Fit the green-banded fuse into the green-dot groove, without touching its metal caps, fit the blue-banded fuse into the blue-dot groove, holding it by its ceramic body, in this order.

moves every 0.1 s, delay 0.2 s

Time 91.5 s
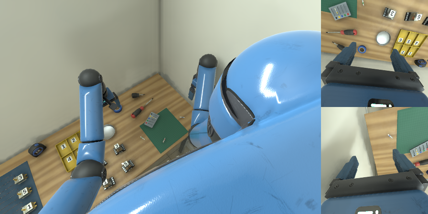C560 R550685378500600500421500438094e538650302 L437669340500600500421500438094e444634264

hold
R493502496501499501500
R482505489502498502488
R470508482503497503500
R461510477504496504486
R457512474504496505500
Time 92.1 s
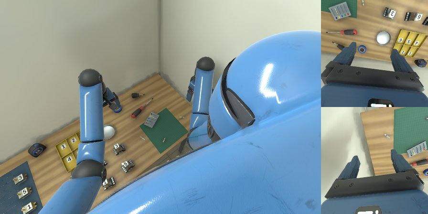C560 R543687373498600503423500436082e536652295 L437669340500600500421500438094e444634264

R457513474504496505489
R457513475504496505500
R457514475504496505489
R456515474504495505500
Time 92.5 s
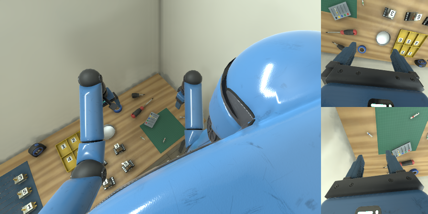C560 R524693362491599509427499431059e534654280 L437669340500600500421500438094e444634264

R457515474504495505488
R457516475504496506500
R457517475504496506489
R458518475504495505500
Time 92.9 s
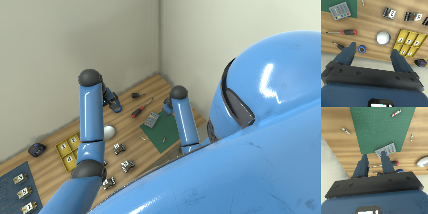C560 R504700351483597514432499426035e536654266 L437669340500600500421500438094e444634264

R459519476505495505500
R459522476505496506500
R460524476504496506500
R463527478504495505500
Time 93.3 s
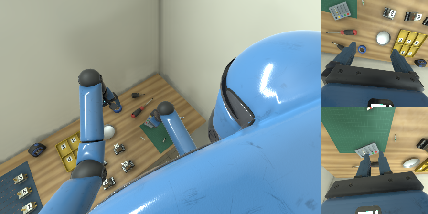C560 R486709339475595519438499422024e542653260 L437669340500600500421500438094e444634264

R467531481504495505500
R476529486503496505500
R486524492502497504500
R494516497
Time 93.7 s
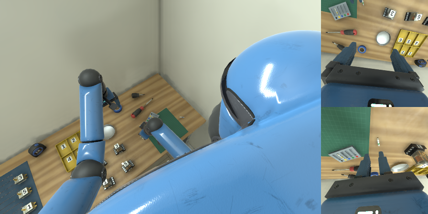C560 R472721331467592523443500418024e546652261 L437669340500600500421500438094e444634264

R498506499501500501500
R500501500
hold
R500500500500500500497
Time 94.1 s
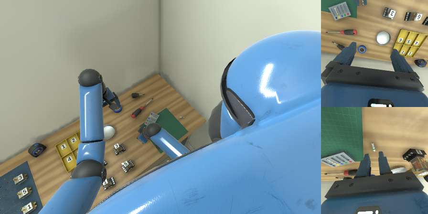C560 R471726330465591524444500417024e546652262 L437669340500600500421500438094e444634264

R499503500
R499509500500502500500
R499512500
R500510500500501500497
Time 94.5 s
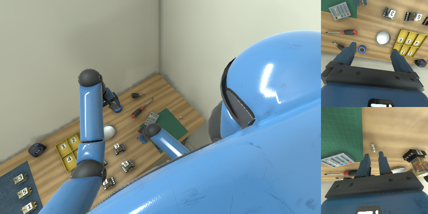C560 R470728330465591524443500418021e546653262 L437669340500600500421500438094e444634264

R501507500
R500505500
R500503500
hold
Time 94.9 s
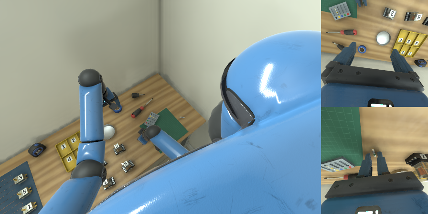C560 R470731330465591524442500418018e545653263 L437669340500600500421500438094e444634264

hold
R500500500500500500497
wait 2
R500499500500500500497
hold
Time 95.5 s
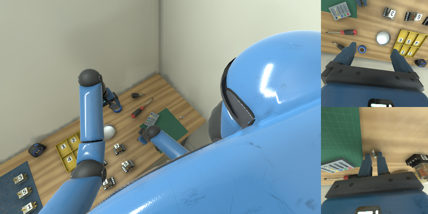C560 R470732330465591524442500418015e545653263 L437669340500600500421500438094e444634264

R500500500500500500497
hold
R500500500500500500497
hold
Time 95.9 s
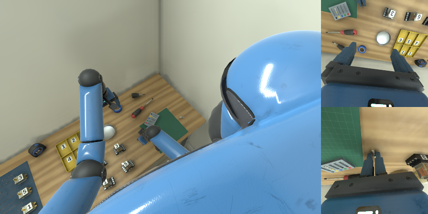C560 R470732330465591524442500418010e545653263 L437669340500600500421500438094e444634264

R500499500500500500497
hold
R500500499
R500500499500500500507
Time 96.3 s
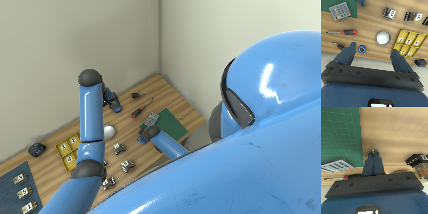C560 R470731330465591524442500418005e545653263 L437669340500600500421500438094e444634264

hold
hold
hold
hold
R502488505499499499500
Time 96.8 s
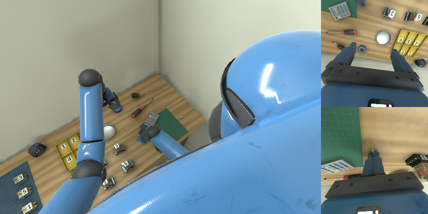C560 R470731330465591524442500418005e545653263 L437669340500600500421500438094e444634264

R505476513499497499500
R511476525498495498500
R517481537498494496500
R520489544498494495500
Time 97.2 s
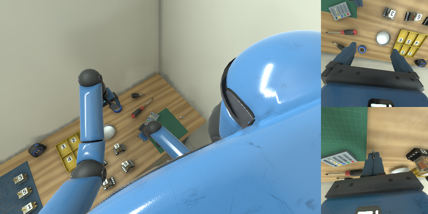C560 R473724336466592521446499416005e542653264 L437669340500600500421500438094e444634264

R519499544498494495507
R514507532498495496500
R509511519499497497500
R505507509
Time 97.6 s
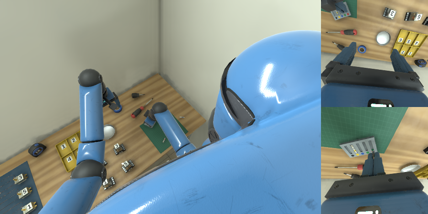C560 R481723353470594515454499411005e534654274 L437669340500600500421500438094e444634264

R502502502
hold
hold
hold
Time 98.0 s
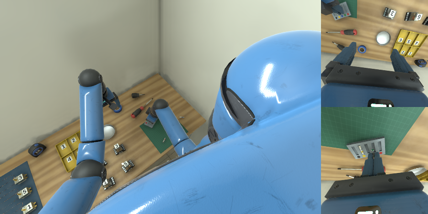C560 R482725356471595515454500411005e533654277 L437669340500600500421500438094e444634264

hold
R501506500
R501513499
R501512499
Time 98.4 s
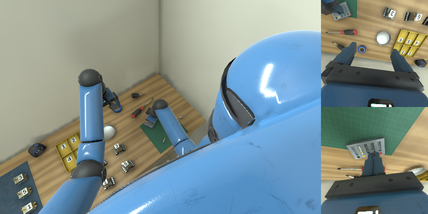C560 R482726356471595515455500411005e533654276 L437669340500600500421500438094e444634264

R500508500
hold
R498501500
hold
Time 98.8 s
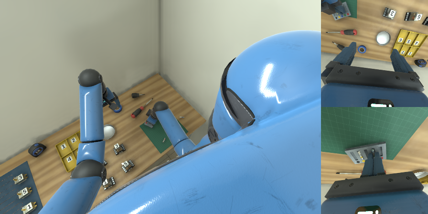C560 R482730356471595515454500411005e532654277 L437669340500600500421500438094e444634264

hold
hold
R500499500500500500510
R500499500500500500504
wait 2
R500500500500500500497
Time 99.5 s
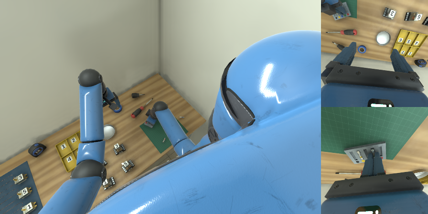C560 R481730356471595515455500411009e532654278 L437669340500600500421500438094e444634264

hold
hold
hold
R500500500500500500497
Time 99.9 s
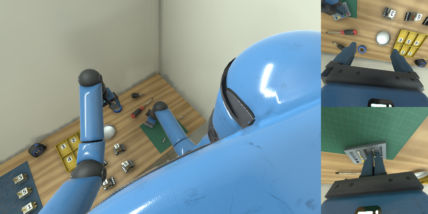C560 R481730356471595515455500411012e532654278 L437669340500600500421500438094e444634264

hold
hold
hold
hold
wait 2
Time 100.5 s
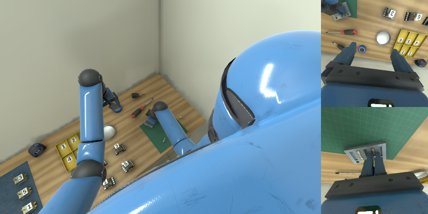C560 R481730356471595515455500411009e532654278 L437669340500600500421500438094e444634264

R508490501500499500500
R517480503500498501504
R530480505501495502500
R543485507501492502515
R548490508501490503500
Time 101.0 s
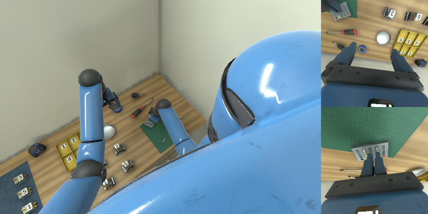C560 R489723357469594514458500409013e534654275 L437669340500600500421500438094e444634264

R550495508501490503500
R550499509501490502500
R550501509501490502500
R548504509501491502500
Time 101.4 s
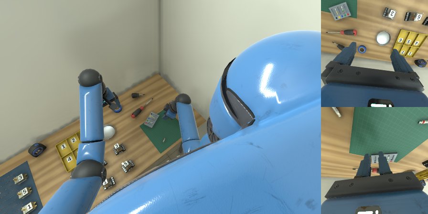C560 R511721361463592510472499404024e534654276 L437669340500600500421500438094e444634264

R545507508501492502500
R535510506500493501500
R522511503500495501500
R510507501
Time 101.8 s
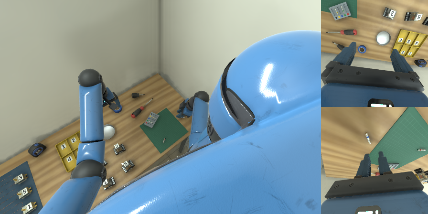C560 R530723364458591506485500401024e536654285 L437669340500600500421500438094e444634264

hold
hold
hold
R499507501500502500497
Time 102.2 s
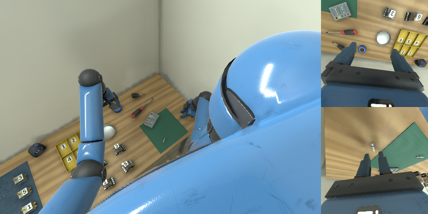C560 R532725364458590505487500401024e537653286 L437669340500600500421500438094e444634264

R499513501500504500500
R499513501500503500500
R499510500500502500497
R500506500
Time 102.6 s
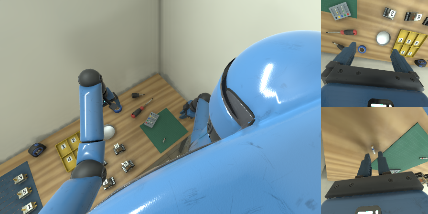C560 R532730365458590507483499401021e537653287 L437669340500600500421500438094e444634264

R500504500
hold
hold
R500500500500500499497
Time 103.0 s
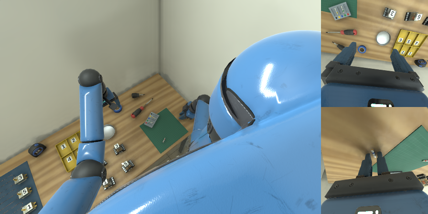C560 R532732365458590507482499402018e537653288 L437669340500600500421500438094e444634264

hold
R500500500500500500497
hold
R500499500501500500497
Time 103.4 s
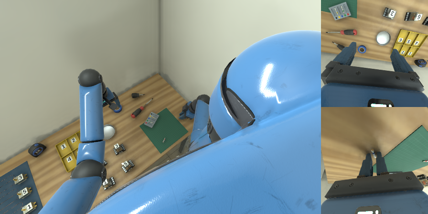C560 R532732365459591507482499402012e537653287 L437669340500600500421500438094e444634264

hold
R500500499500500500497
hold
hold
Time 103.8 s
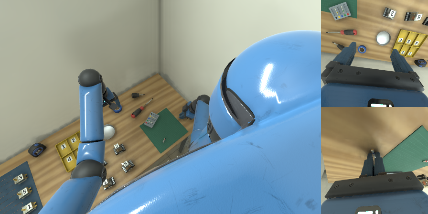C560 R532732365459591508482500402005e537653287 L437669340500600500421500438094e444634264

hold
hold
R500500500500500500507
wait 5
R494490499500501500500
R485480498500502499500
R472479496499505498500
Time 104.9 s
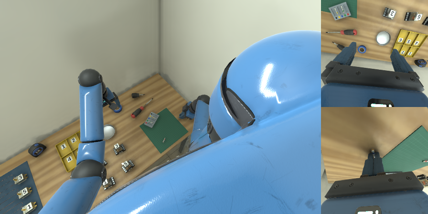C560 R531730365459591508481500402005e537653286 L437669340500600500421500438094e444634264

R460483495499507498500
R454487494499508498500
R452491495499508498500
R452495495499508498500
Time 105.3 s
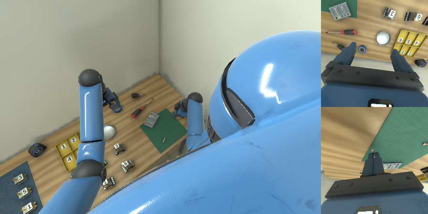C560 R515722363463592511472500404005e534654278 L437669340500600500421500438094e444634264

R453499494499508498500
R454502495499508498500
R457505495499508499500
R468508497499506499500
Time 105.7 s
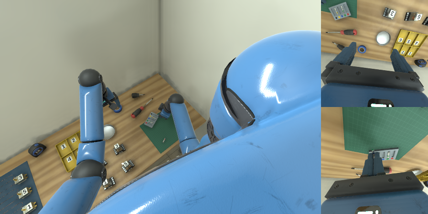C560 R494722360469594514460500408005e533654276 L437669340500600500421500438094e444634264

R480509498499504499500
R491506499
hold
hold
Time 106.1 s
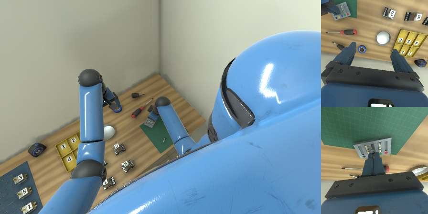C560 R484725359471595515454500411005e532654279 L437669340500600500421500438094e444634264

hold
hold
R500506500
R501512500
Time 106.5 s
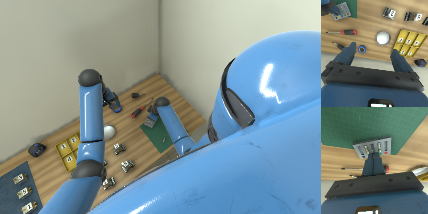C560 R484725359471595515454500411005e532654279 L437669340500600500421500438094e444634264

R501511500
R500508500
R499504501
hold
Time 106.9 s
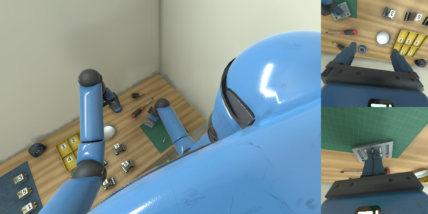C560 R484729359471595514454500411005e531654280 L437669340500600500421500438094e444634264

R499500500
hold
hold
hold
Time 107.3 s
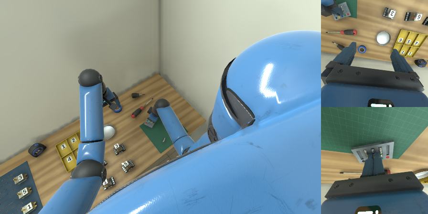C560 R483730360471595515454500411005e531654280 L437669340500600500421500438094e444634264

R500499500500500500510
R500499500500500500504
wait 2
R501501499500500500497
hold
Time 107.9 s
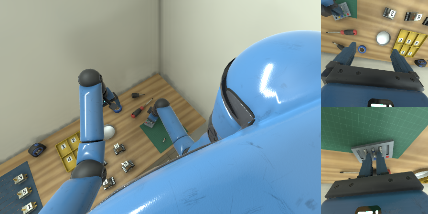C560 R483730360471595515454500411015e531654281 L437669340500600500421500438094e444634264

R500500500
hold
R500500500500500500497
hold
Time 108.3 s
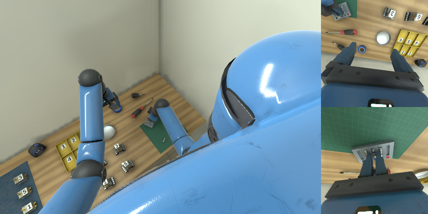C560 R484730360471595515454500411012e531654280 L437669340500600500421500438094e444634264

hold
R501489500
R502477499500500500534
R504468497
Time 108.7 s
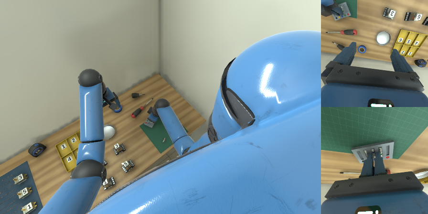C560 R484728360471595515454500411009e531654280 L437669340500600500421500438094e444634264

R507462496500500500540
R511460494500500500540
R513462493500500500540
R512470494500500500540
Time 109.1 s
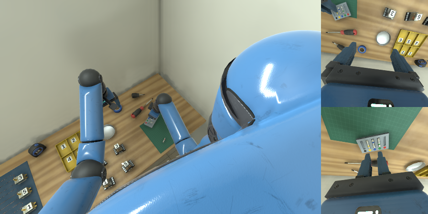C560 R487712358471595515454500411034e533654275 L437669340500600500421500438094e444634264

R511479495499500500540
R506489497499500500531
hold
hold
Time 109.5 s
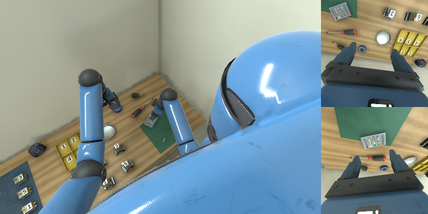C560 R491702356471595515454500411092e534654272 L437669340500600500421500438094e444634264

hold
hold
hold
hold
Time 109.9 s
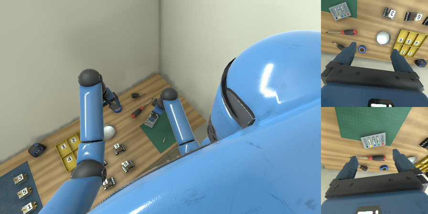C560 R491702356471595514454499411094e534654272 L437669340500600500421500438094e444634264

hold
hold
hold
hold
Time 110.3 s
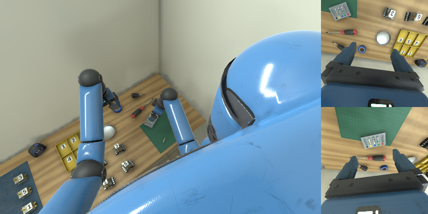C560 R491702356471595514454499411094e534654272 L437669340500600500421500438094e444634264

done
